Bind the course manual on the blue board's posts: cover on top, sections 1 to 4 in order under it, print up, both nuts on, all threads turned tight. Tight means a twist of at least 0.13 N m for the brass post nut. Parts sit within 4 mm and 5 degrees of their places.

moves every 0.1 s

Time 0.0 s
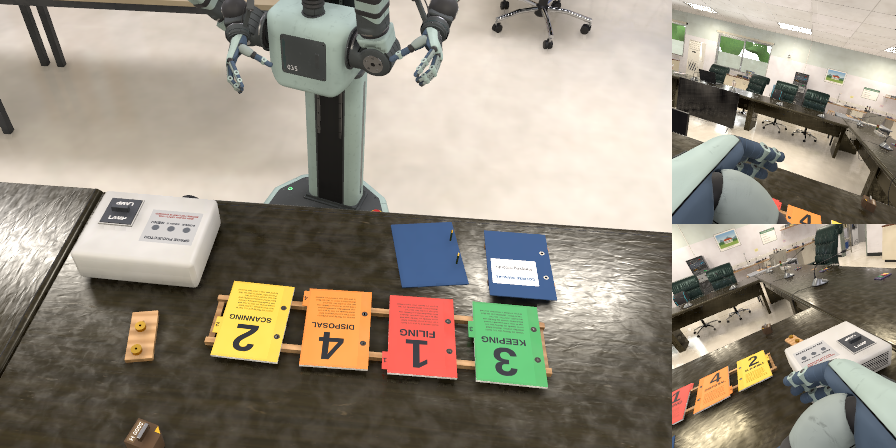C544 R443704595571545446433522429081t513490603i518589604m503590605r489590602e375668678 L533674553422540452451509587080t513510603i518411604m503411605r489410602e513648639

R500499501 L500499501
Lm500501500
Li498500500m500516499r500509501
Li496500500m500537488r500536496
Li496500500m501547468r502554473
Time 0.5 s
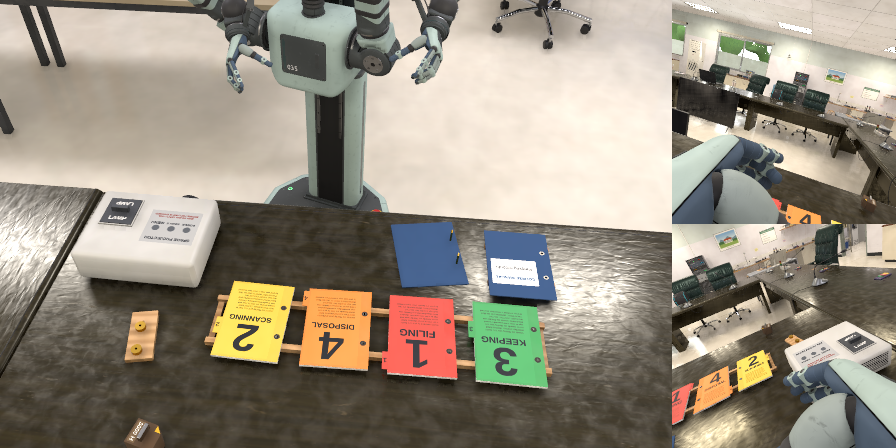C544 R443704595571545446433522429081t513490603i518589604m503590605r489590602e375668678 L533674553422540452451509587073t513510603i515411604m503439599r489435601e513648639

Li497500500m502535463r502543457
Lm501515473r502520463
hold
Lm500501495r500501494
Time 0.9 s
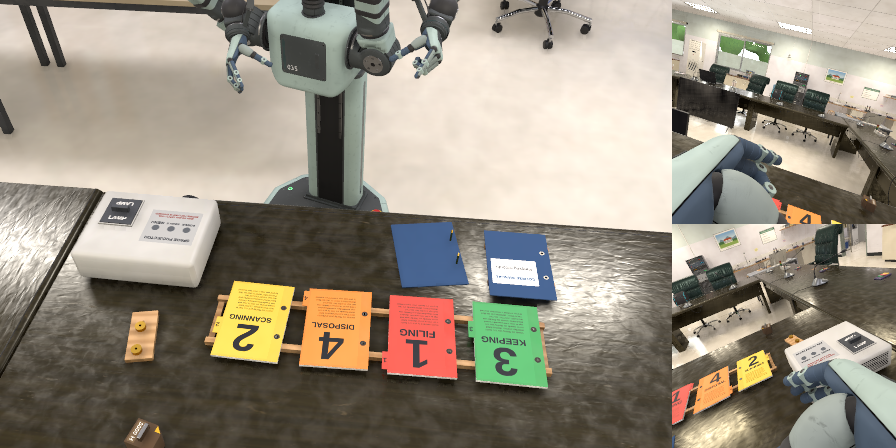C544 R443704595571545446433522429081t513490603i518589604m503590605r489590602e375668678 L533674553422540452451509587061t513511603i513411604m505463566r491467560e513648639

Lm500500496r500500496
Rm500499500 Lr500499496
Ri498500500m500484499r500491501
Ri496500500m500463488r500464495
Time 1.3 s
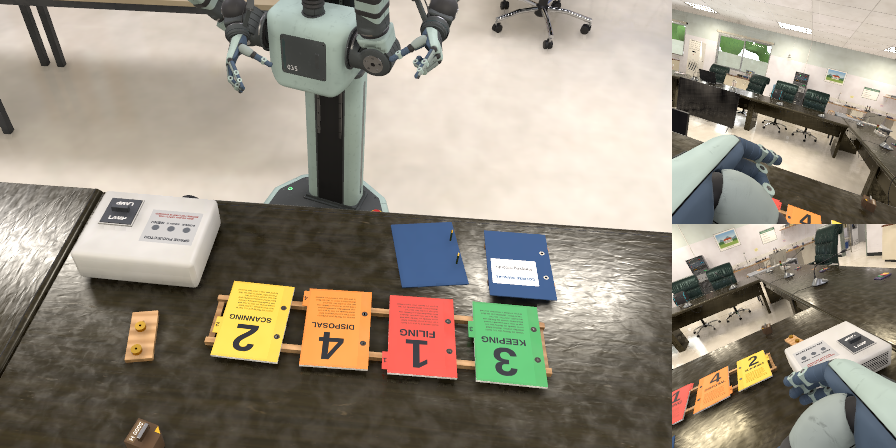C544 R443704595571545446433522429081t513490603i517589604m503579605r489584603e375668678 L533674553422540452451509587061t513511603i513411604m505463562r491466556e513648639

Ri496500500m501453468r502447473
Ri497500500m502465463r502457456
Rm501485473r502481464
Rr501496482
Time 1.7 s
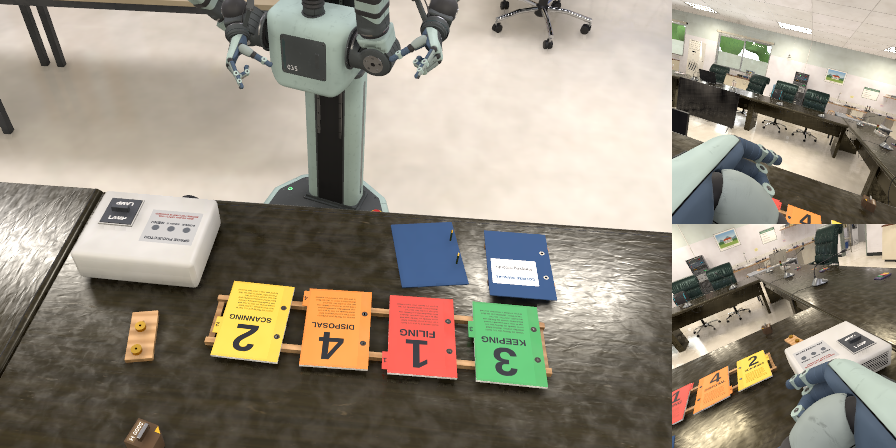C544 R443704595571545446433522429061t513490603i513589604m505537567r491533561e375668678 L533674553422540452451509587061t513511603i513411604m505463562r491466555e513648639

Rm500499495r500499494
Rm500500496r500500495
R499502498500499501500t500503501i500497501 L496503498500501499500t500496501i500503501
R497505492501498503500t500507501i500493501r500501498 L489509493500503497500t500493501i500507501
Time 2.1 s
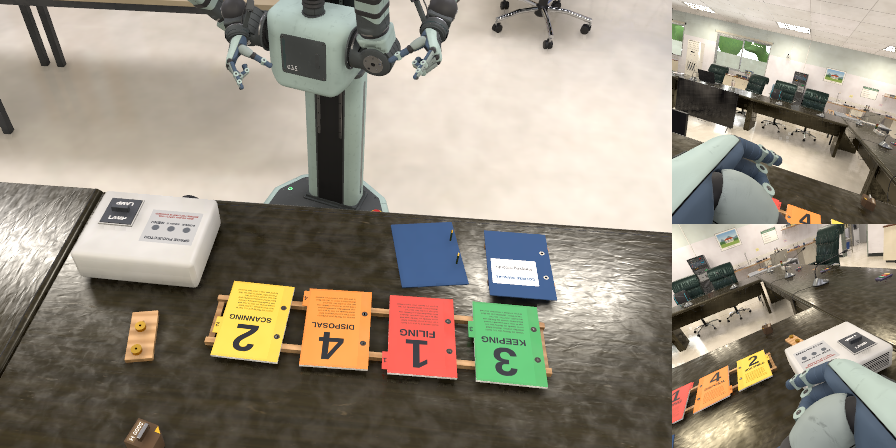C544 R442705594571546447433521429059t513491604i513587604m505537562r491533556e374668677 L532675553422541452452510587058t513508604i513413604m505463562r491466555e513648639

R495509484502496506500t500510501i500491501 L480516487501506494500t500490501i500509501e497502491
R493512477502495508500t500511500i500490500 L473521481502508492500t500490500i500510500e497503489
R491515474502494508500t500510500i500494500 L468526479502509490500t500495500i500506500
R490516473503494509500t500504500i500494500 L466529479501510489500t500495500i500506500
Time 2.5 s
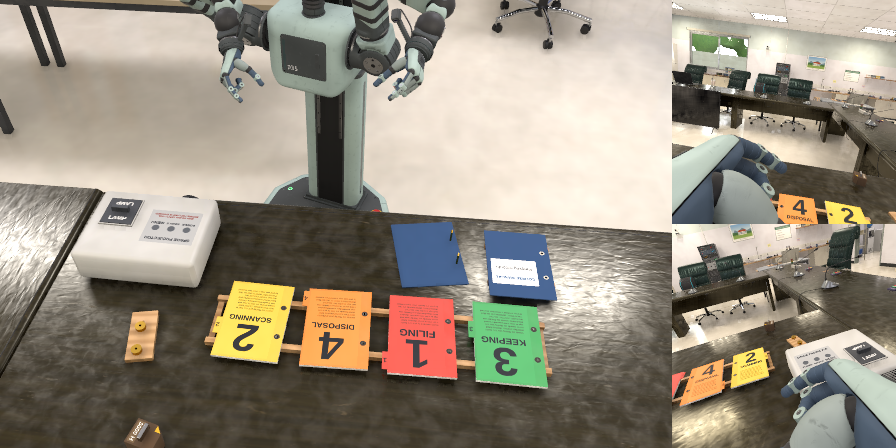C544 R439711584569555454437516424040t513504604i513576605m505537562r491534556e374671671 L520686544423552463464513593042t513498604i513424605m505463562r491466555e511649633

R489517473503494510500t500503500i500497500 L464530480501511489500t500495500i500505500
R489518473502494510500t500507500i500493500r500500499 L465530482502510490500t500485500i500514500m500500498r500500498
R489519474502493509500t500501500i500499500r501500500 L465531483502510490500t500498500i500501500m501500500r501500500e488510480
R489519474503493509500r500500501 L465532484502510490500r500500501e490510482
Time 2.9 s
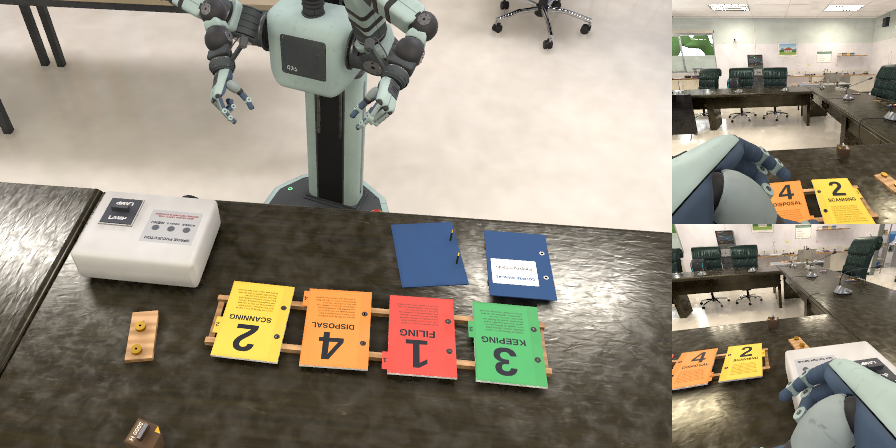C544 R434719572565566462442510419034t513507605i513571605m505537562r492534555e374675663 L505700536427564477481514597030t513490605i513432605m505463561r492466555e505654624

R488520475503494509500t500498500r500500501 L465533485501510490500i500494500m500500501r500500501e487512481
R488521475502494509500 L465534486501510490500
R488521475502494509500 L465535487502509490500
R487522475503494509500 L465535487502509490500
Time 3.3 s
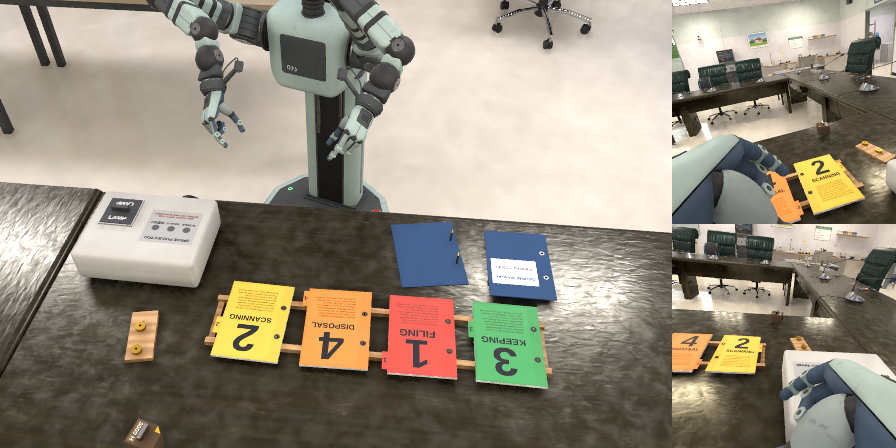C544 R429729561558576471449506414036t513506605i513572605m505537562r492534556e376678654 L490715529435575489497512599036t513494604i513428605m505463562r492466555e499659615

R487522476503495509500 L466535489502509491500
R487523476502495509500 L467536490501509491500
R487523477502494509500 L467537491501510491500
R487524477502494508500 L467537492501510491500e491518484
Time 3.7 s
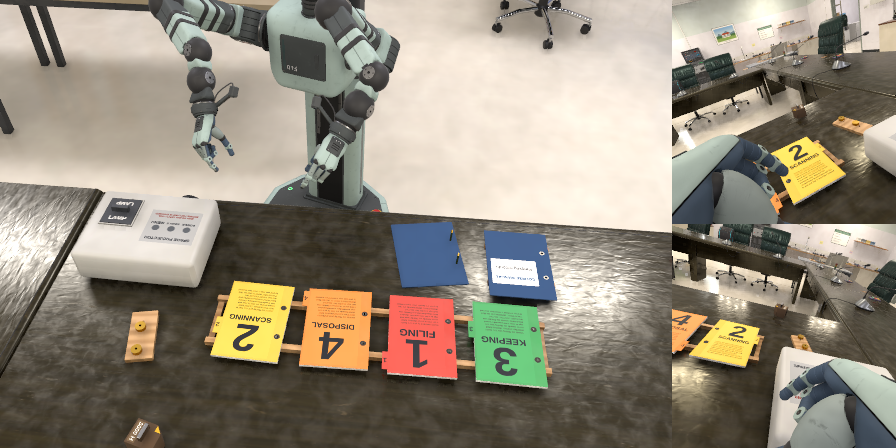C544 R423740550549584478456503410036t513506605i513572605m505537562r492534556e381682646 L476731524445584500514509599036t513494604i513428605m505463562r492466555e492668608

R487524477502494508500 L467538493501509490500e496515486
R486525478502495508500 L467537494501508491500
R487524479502495508500 L468537495502508491500e492521484
R487523480502495508500 L470536496502508491500e495521484
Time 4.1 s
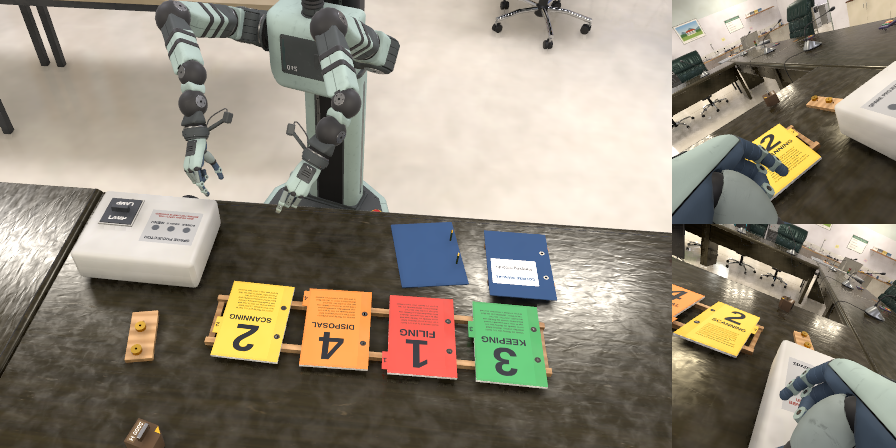C544 R417751540540590485463501407036t513506605i513572605m505537562r492534556e386688637 L463748521458590509527503596036t513494604i513428605m505463562r492466555e490675602

R489519484501496507500 L476530498501507493500e499517486
R492514489501497505500 L482522499500505496500e499514489
R496507494 L490511500500503497500
L496504501
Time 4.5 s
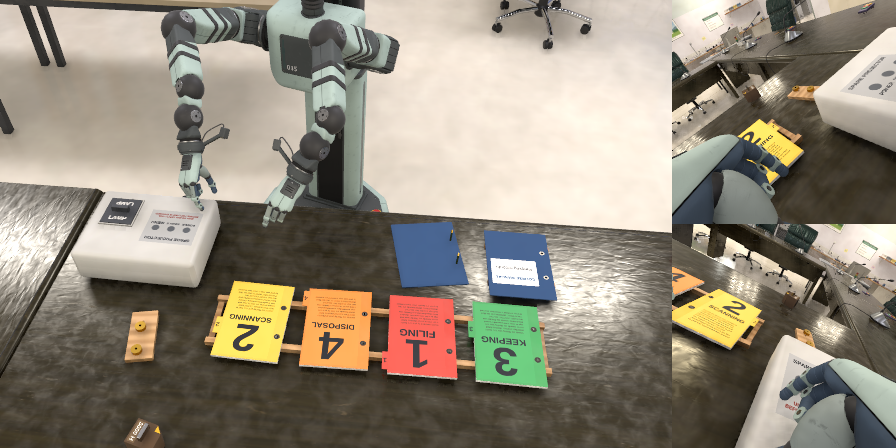C544 R414756535536593488467500406036t513506605i513572605m505537562r492534556e390692632 L456757520465593513533500594036t513494604i513428605m505463562r492466555e489680598

R500500501
hold
hold
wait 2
R501499502 L501498502
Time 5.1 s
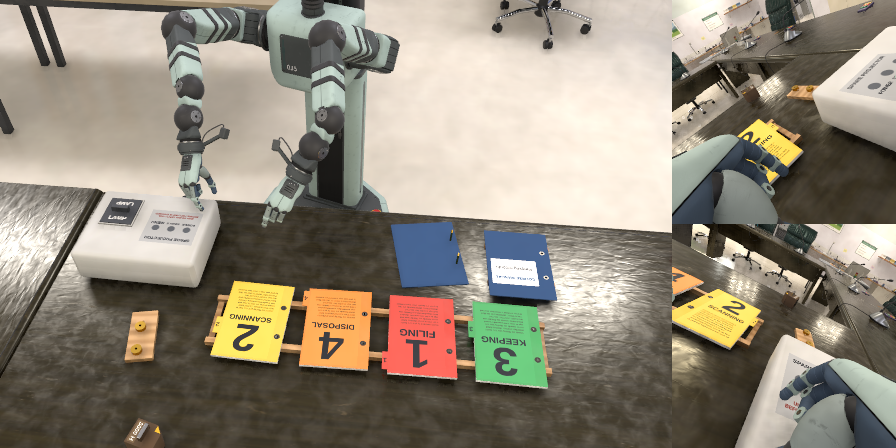C544 R414757535536593487467500406036t513506605i513572605m505537562r492534556e390692632 L456757520465593513533500594036t513494604i513428605m505463562r492466555e489681598

hold
R500499502
hold
hold
B501500501
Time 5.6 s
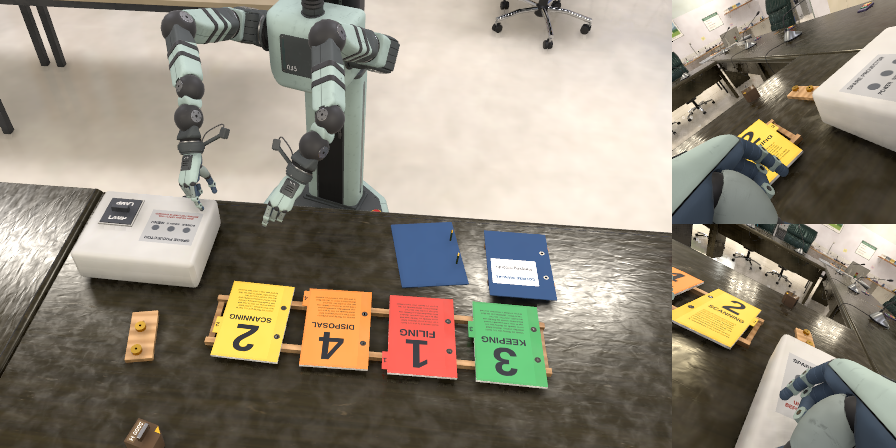C544 R414757536536593487467500406036t513506605i513572605m505537562r492534556e390692632 L456756521465593513533500594036t513494604i513428605m505463562r492466555e489681598

B505503504
B514508510
B523514516
L502502497 B532519523
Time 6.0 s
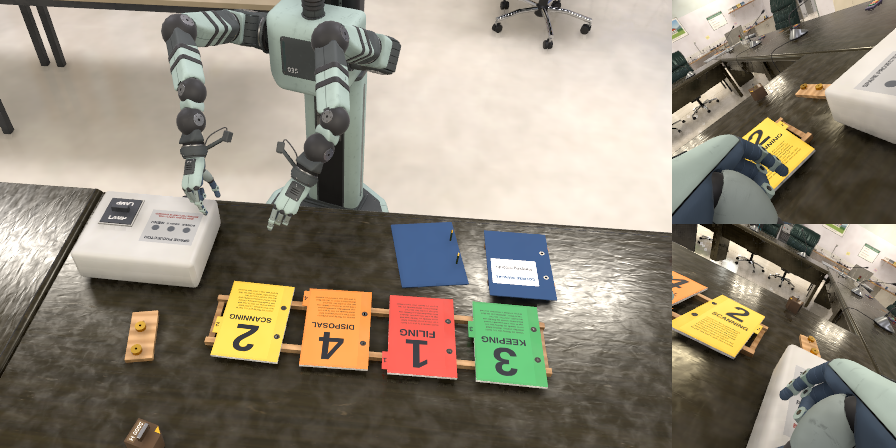C544 R418756529536592488469500405036t513506605i513572605m505537562r492534556e392692623 L461756515465593511531500595036t513494604i513428605m505463562r492466555e492681592

B539524528
B544527532
B547529535
B549530536
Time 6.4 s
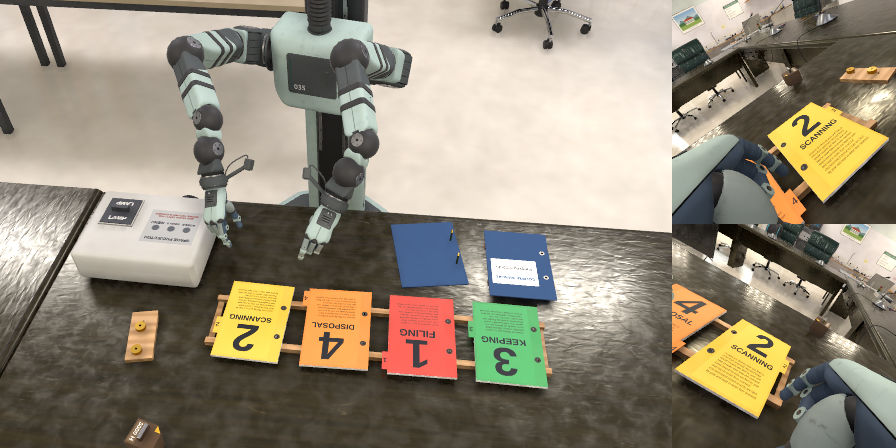C544 R437757502537593492478500402036t513506605i513572605m505537562r492534556e402692595 L481757492464593509522500598036t513494604i513428605m505463562r492466555e504681573

B550531536
B547529535
B544527533
B539524529
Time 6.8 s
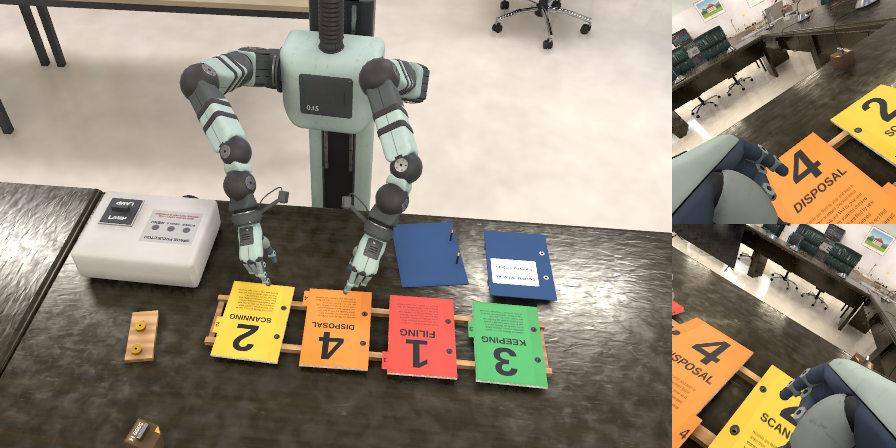C544 R461757474537593496488500401036t513506605i513572605m505537562r492534556e416692563 L506757469463593505512499599036t513494604i513428605m505463562r492466555e520680552

B532519523
B523514517
B514509511
B506504504
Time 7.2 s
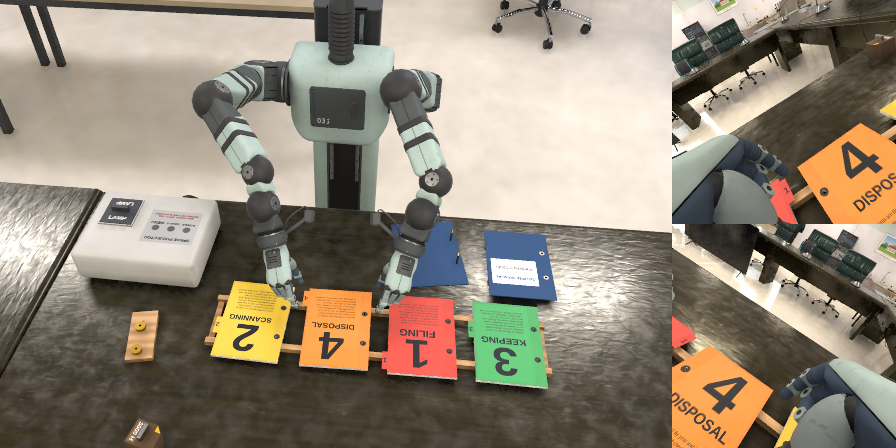C544 R475757461537593498494500400036t513506605i513572605m505537562r492534556e425692548 L520757458463593503506500600036t513494604i513428605m505463562r492466555e529680542

hold
hold
hold
hold
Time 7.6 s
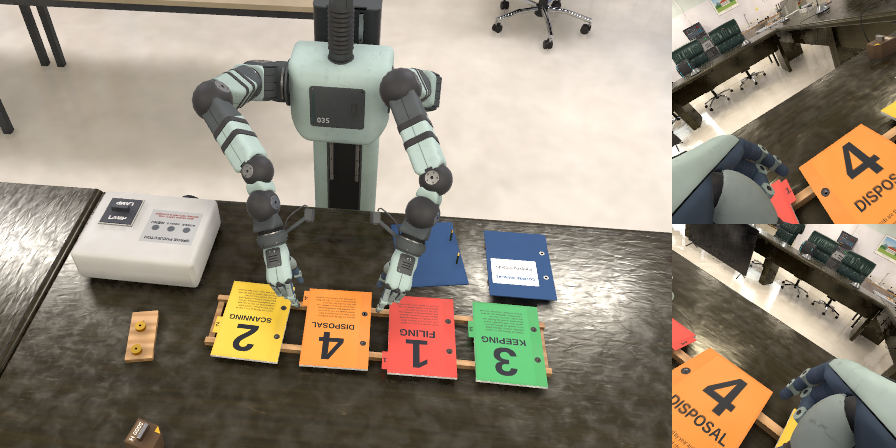C544 R474756462538593497494500400036t513506605i513572605m505537562r492534556e425692548 L519756459463593502506500600036t513494604i513428605m505463562r492466555e530680542

hold
hold
hold
hold
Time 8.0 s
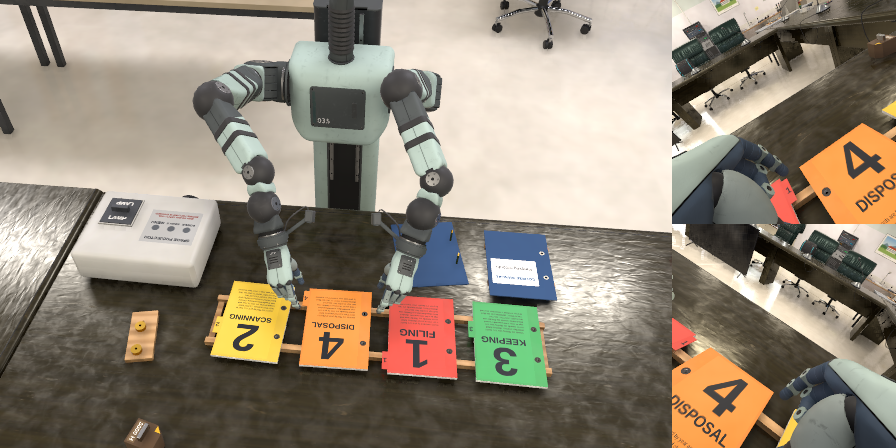C544 R475757461538593498494500400036t513506605i513572605m505537562r492534556e425692547 L520756459463593503506500600036t513494604i513428605m505463562r492466555e530681542

hold
R500508501 L500508501
R500517500 L499518500
R499526499 L498528499
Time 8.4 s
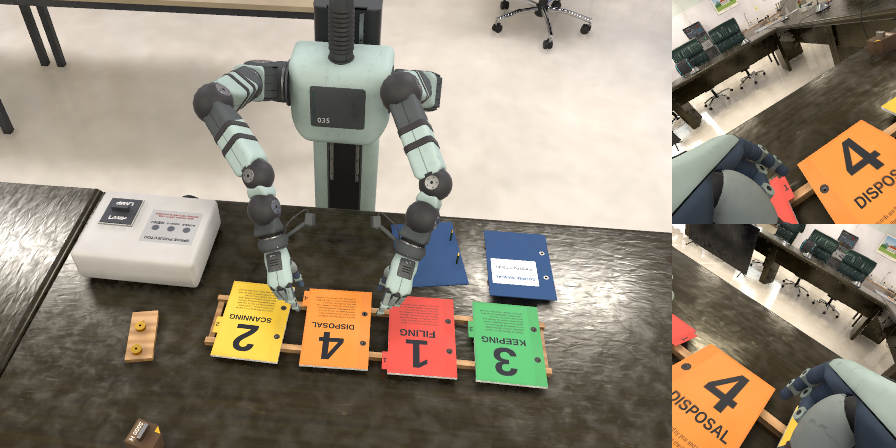C544 R475760461538593498494500400036t513506605i513572605m505537562r492534556e425694547 L520760458463593503506500600036t513494604i513428605m505463562r492466555e530682541

R499530498 L498534499
R500532500 L498534500
R500530500 L498531500
R500525500 L497527501
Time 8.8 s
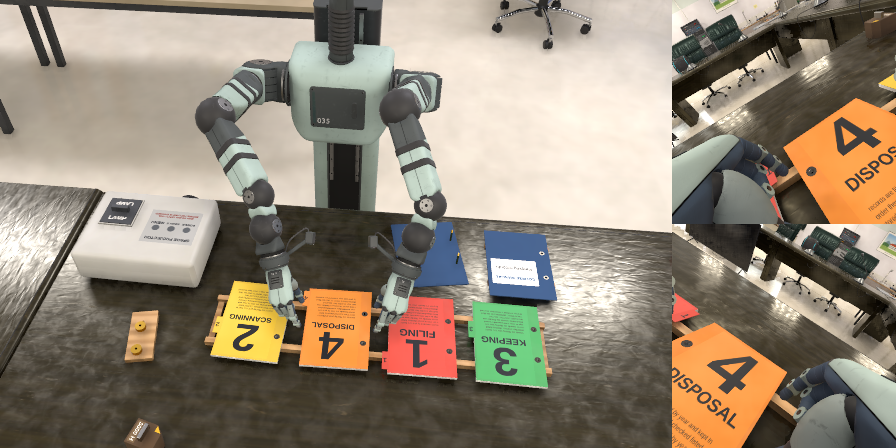C544 R474774460538593498494500400036t513506605i513572605m505537562r492534556e426701544 L519774458463593503506500600036t513494604i513428605m505463562r492466555e529690536

R501521500 L497523501
R502517501 L497518501
R502514501 L498513501
R501507501 L499507501
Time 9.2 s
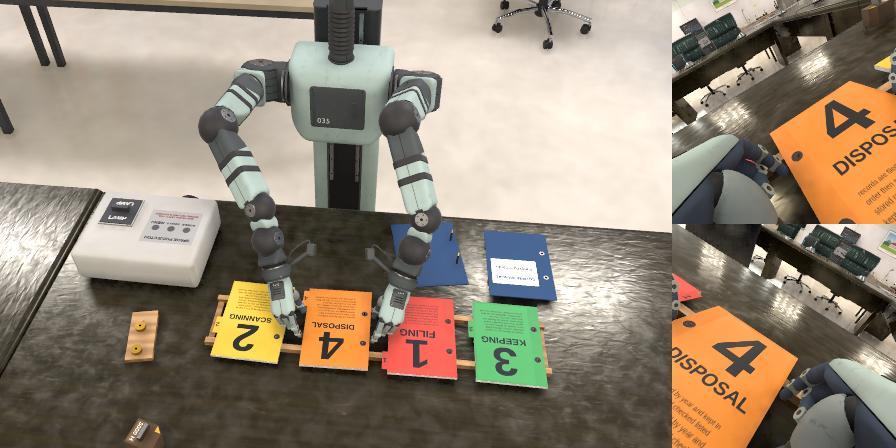C544 R475782460538593498494500400036t513506605i513572605m505537562r492534556e427706543 L517783458463593503506500600036t513494604i513428605m505463562r492466555e529696534

hold
hold
hold
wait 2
R504499501 L496499502499501501500
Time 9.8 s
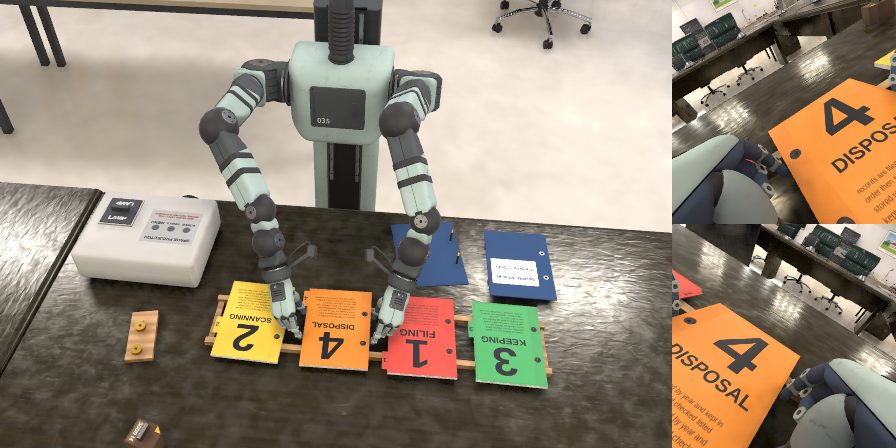C544 R475782460538593498494500400036t513506605i513572605m505537562r492534556e427707543 L517783457463593502506500600036t513494604i513428605m505463562r492466555e529696534

R508500501 L492500502
R511501501 L491500502
R512501501500500500500 L489500503
Rt503502500i502498500 Lt502497500i501502500
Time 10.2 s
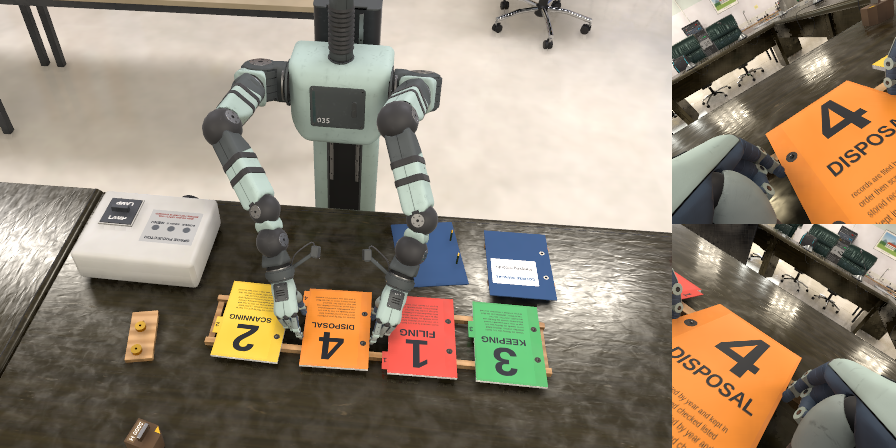C544 R476782460536593497492500400036t509506604i510572605m505537562r492534556e429707542 L516783458463593501506501600036t509494604i510427605m505463562r492466555e528696534

R510502502t504501500 L490501502t503498500i502502500
R510500502t504502501i502497501r500500499 L490499502r500500499
R510492502m500500499 L491491503t504498501m500500499
R510481503r500500498 L491480503
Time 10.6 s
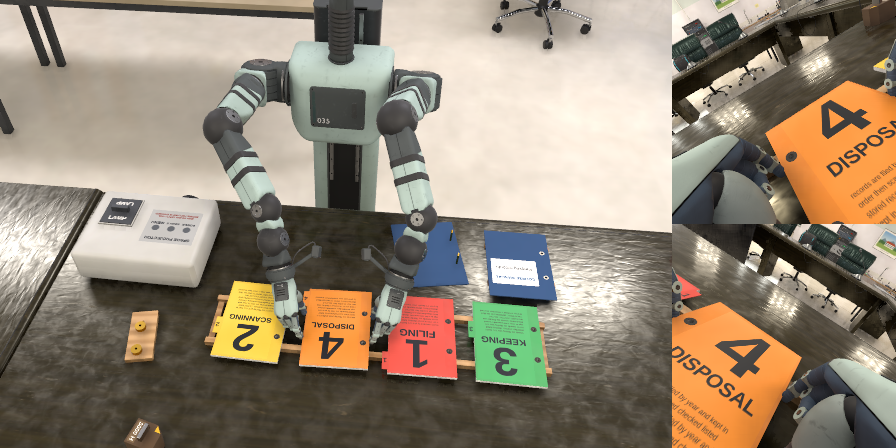C544 R476781459536593497491500400036t508506604i510572605m505537562r492534555e430706542 L516781457463593502505500600035t509492604i510427605m505463562r492466555e528695535

R510466505 L491466505
R509457510500499498500 L490458509500503501500e503474511
R507459520500500498500 L489460518500505501500e503471514
R505467529500501499500e483477513 L488468525500506502500e504471516
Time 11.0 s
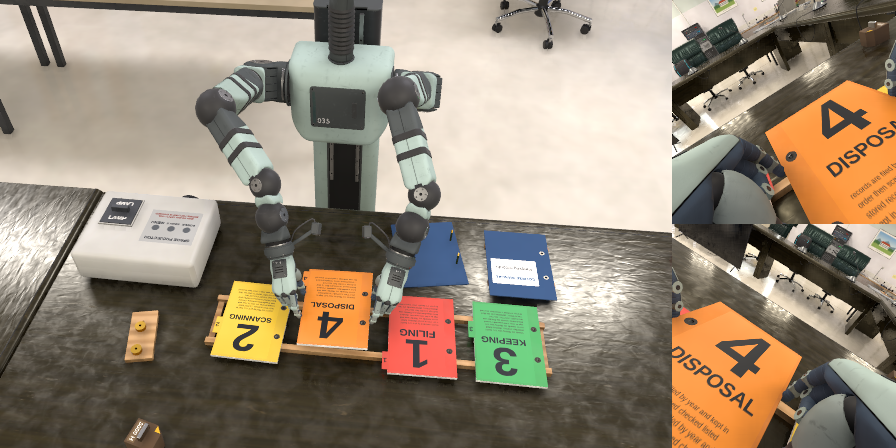C544 R476766464536593496489500401035t508507605i510573605m505537561r492534554e426696546 L515766462464593502507501600035t508492605i510426605m505463561r492466555e528684540

R504480530500501499500e484484511 L487481526500506502500e506478513
R505490525500501499500 L488491522500506501500e507485508
R507497515 L490497514e504494503
R508498506
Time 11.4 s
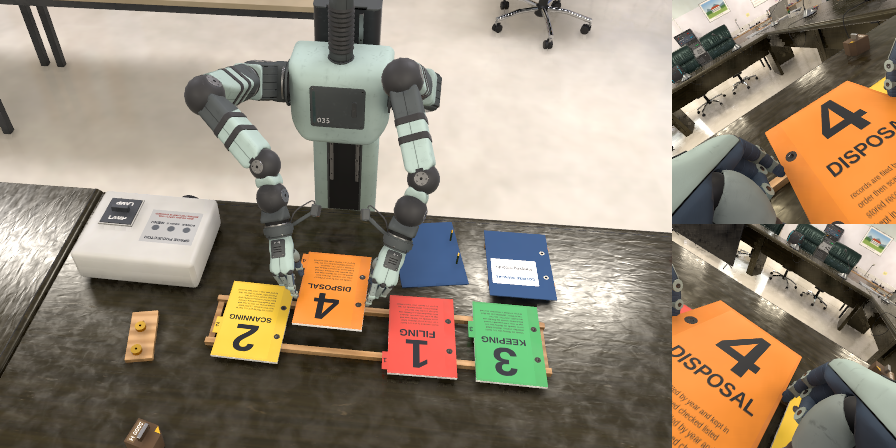C544 R475762472535593495485500401035t508507605i510573605m505537561r492534554e421690550 L514763468464593503511501599035t508492605i510426605m505463561r492466555e530676545

R508498502500498498500
L492499503
hold
B494504504
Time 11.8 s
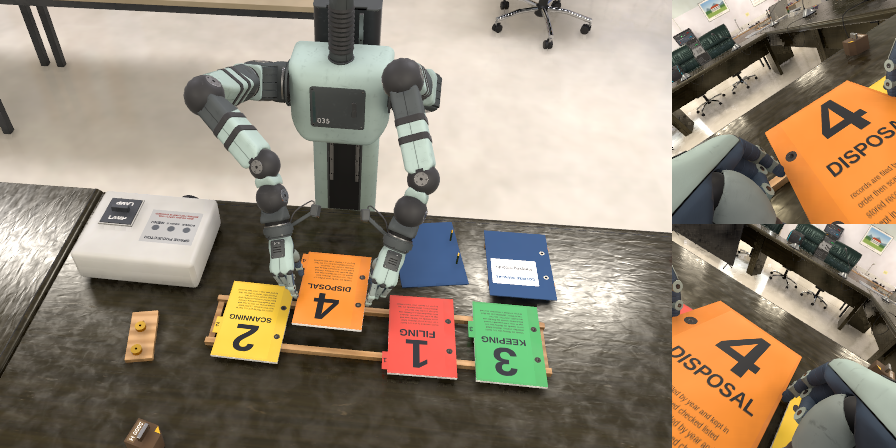C544 R475762472536593495485500401035t508507605i510573605m505537561r492534554e420690550 L514763468464593504511500599035t508492605i510426605m505463561r492466555e530676545

B483510511
B470517518
R513494506 B460522525
B452527530
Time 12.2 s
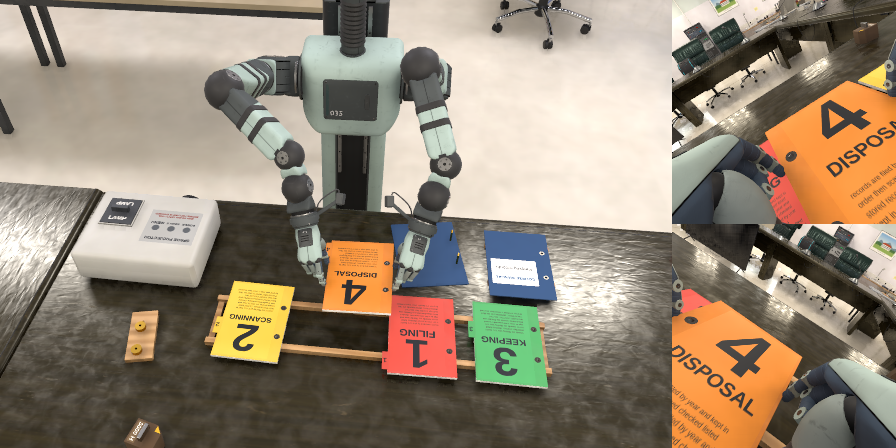C544 R493762484536593497491500400035t508507605i510573605m505537561r492534554e431690557 L532763482464593501505501600035t508492605i510426605m505463561r492466555e542675558

L494499504500502502500 B447530533
B445531533
B447529533
B452526530
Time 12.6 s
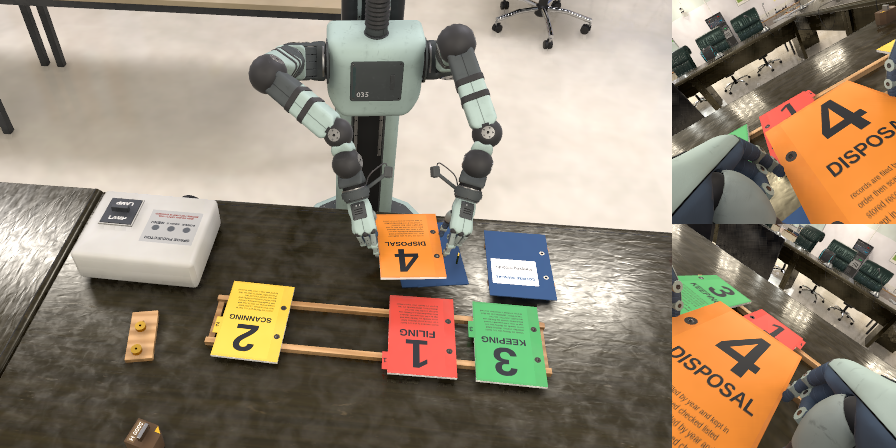C544 R522762506536593500501500400035t508507605i510573605m505537561r492534554e453690572 L561763508463593498496501600035t508492605i510426605m505463561r492466555e563676583

B460523526
B469518519
L490500499 B481511512
B492504505
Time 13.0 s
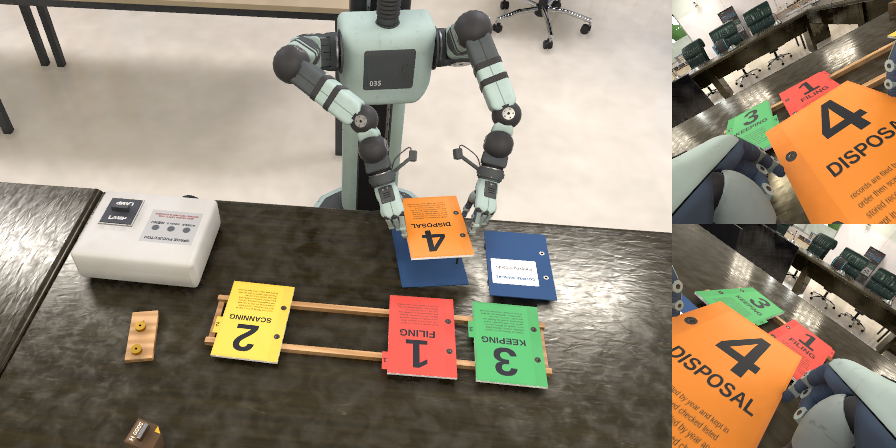C544 R536762519536593502506500400035t508507605i510573605m505537561r492534554e466690582 L575762522463593496490501600035t508492605i510426605m505463561r492466555e575676600

hold
hold
hold
hold
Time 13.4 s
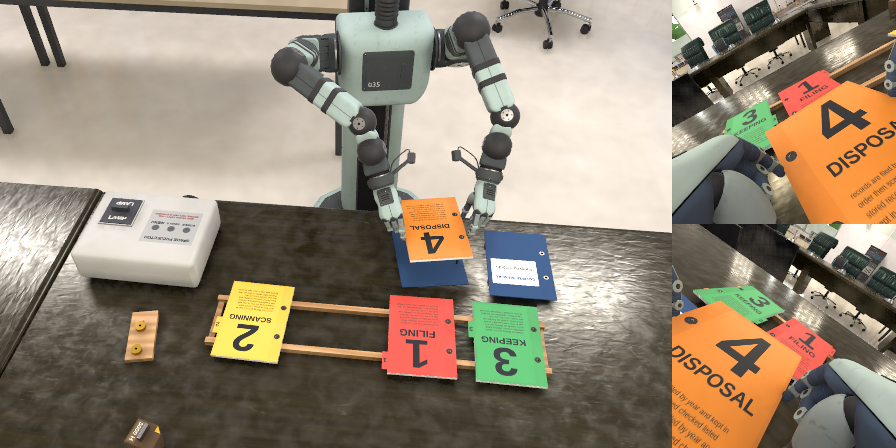C544 R535763518536593502506500400035t508507605i510573605m505537561r492534554e466690582 L574763521464593496491500600035t508492605i510426605m505463561r492466555e575676600

hold
hold
hold
R508506502 L491508500500502502500
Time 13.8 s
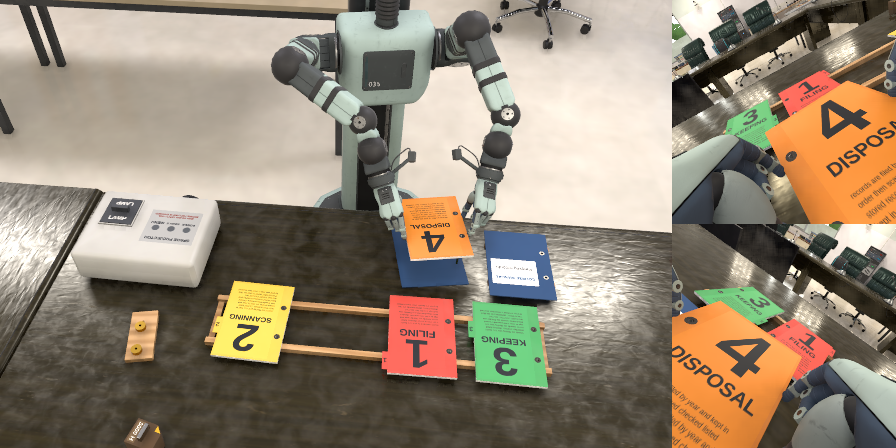C544 R536762518536593502506500400035t508507605i510573605m505537561r492534554e466690583 L574763522464593496491500600035t508492605i510426605m505463561r492466555e575676601

R508514503500498499500 L491517501
R509519503501498500500 L492522501501502503500
R509520503 L492522501
R509517503501497500500 L491519501501503503500
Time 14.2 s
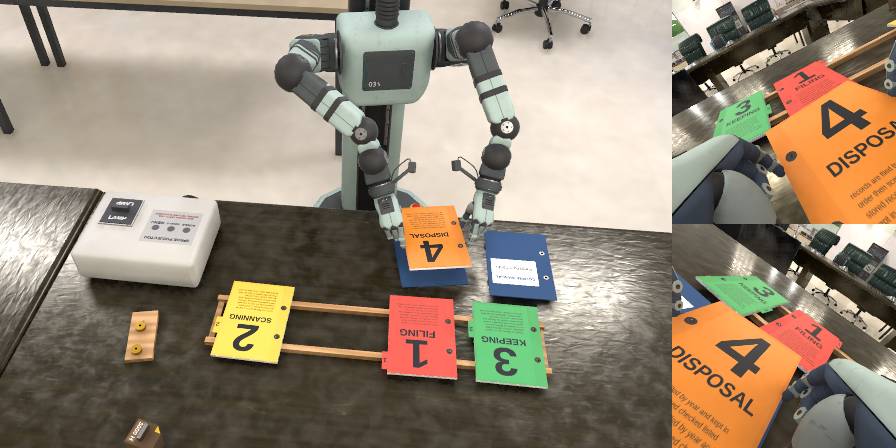C544 R536771518534594503506501400035t508507605i510573605m505537561r492534554e468694581 L575772522462593498491499600035t508492605i510426605m505463561r492466555e577681597

R508512503 L490515501
R509505503 L491507501500502502500
L491502502
R509498504
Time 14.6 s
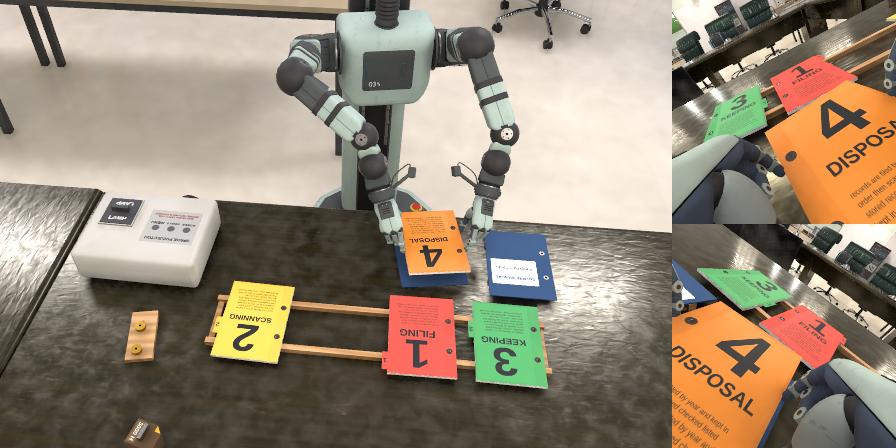C544 R536774518534594504506502400035t508507605i510573605m505537561r492534554e469696580 L575775521461592498491498600035t508492605i510426605m505463561r492466555e578683595

hold
hold
R508499504 L490500502
R508500505501498498500
R509501505 L490501502
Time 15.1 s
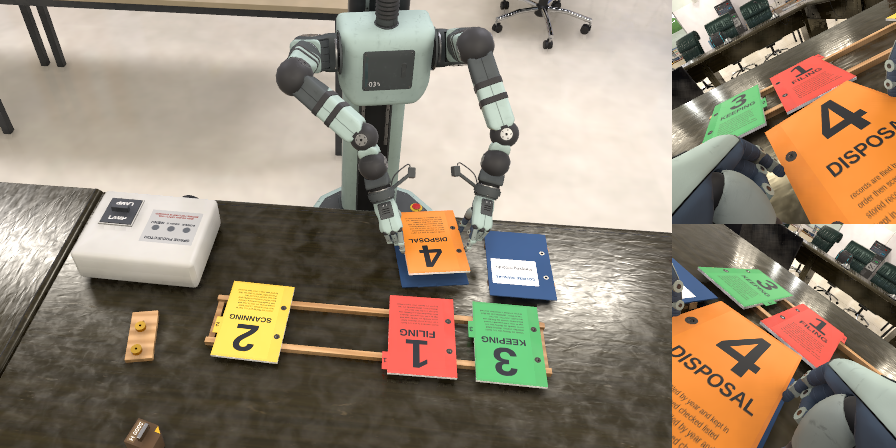C544 R536775518534594504506502400035t508507605i510573605m505537561r492534554e469696580 L574776522462592498491498600035t508492605i510426605m505463561r492466555e578684595

R509502504500498498500 L491503502
R509502504 L491504501
R509502503 L491503501
R508501503 L490502501
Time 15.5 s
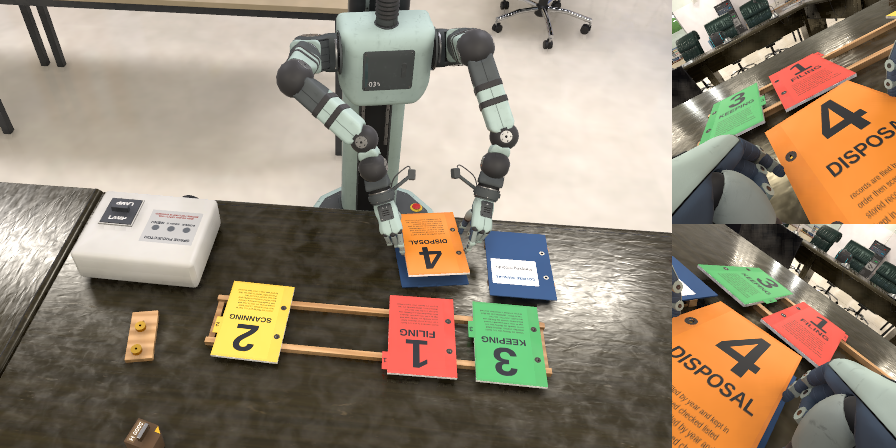C544 R536776518534594504505502400035t508507605i510573605m505537561r492534554e469697580 L575777522462592498491498600035t508492605i510426605m505463561r492466555e578685595

R508500503 L490501501
R509500504
R510500504 L492500502
R510499505
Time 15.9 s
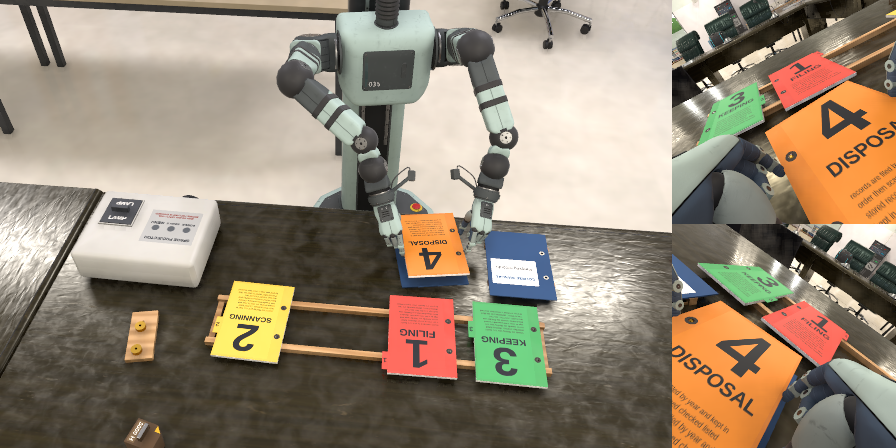C544 R536777518534594504505502400035t508507605i510573605m505537561r492534554e469697579 L575778522462592498491498600035t508492605i510426605m505463561r492466555e578685594

R509499505 L491500503
hold
R507499504 L489499502
R508499503 L489500501
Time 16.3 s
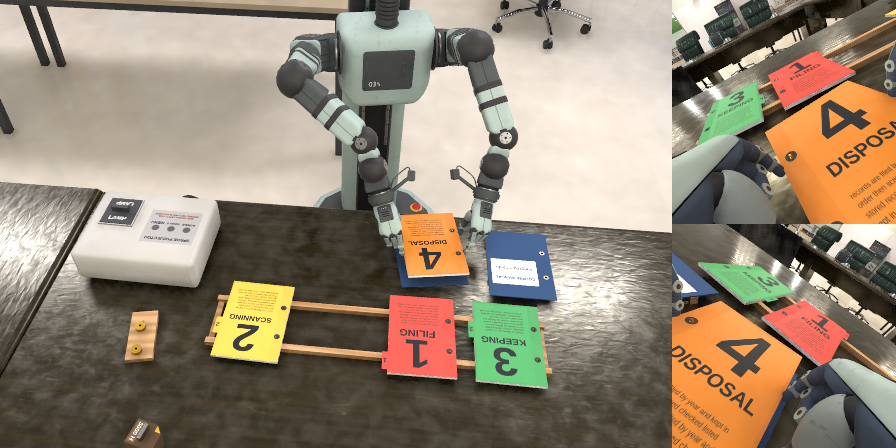C544 R535777518534594504505502400035t508507605i510573605m505537561r492534554e469697579 L574778522462592498491498600035t508492605i510426605m505463561r492466555e578685594

R509500503 L491501501
R510502503 L491502501
R509503504 L491504501
R509503504 L490504501
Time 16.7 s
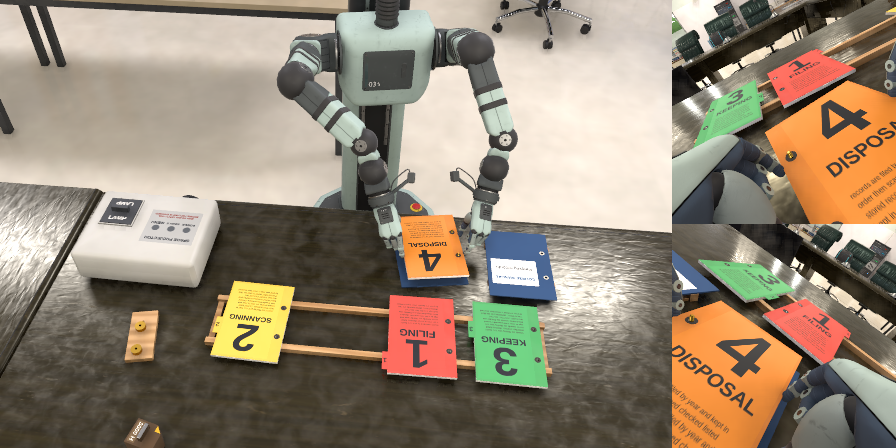C544 R536779518534594504505502400035t508507605i510573605m505537561r492534554e469698579 L575780522462592498491498600035t508492605i510426605m505463561r492466555e578686594

R509503504 L490504502
R509503503 L490504502
R509503504 L490505501
R509503504 L490504501
